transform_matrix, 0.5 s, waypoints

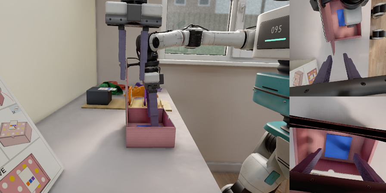R 532 -14 52, -11 -1 -99, 5 -100 0, 102. L 601 151 222, 1 -1 -100, -100 -5 -1, 36. Camera 584 652 277, -3 -98 -21, -100 3 3
right matrix: 0.993 0.048 -0.105 0.532 0.048 -0.999 -0.006 -0.014 -0.105 0.001 -0.994 0.052; gripper: 0.102
left matrix: 0.046 -0.999 0.006 0.601 -0.999 -0.046 -0.006 0.151 0.007 -0.006 -1.000 0.222; gripper: 0.036

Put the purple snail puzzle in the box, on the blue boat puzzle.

right matrix: 0.995 0.036 0.095 0.533 0.037 -0.999 -0.006 -0.091 0.095 0.009 -0.995 0.111
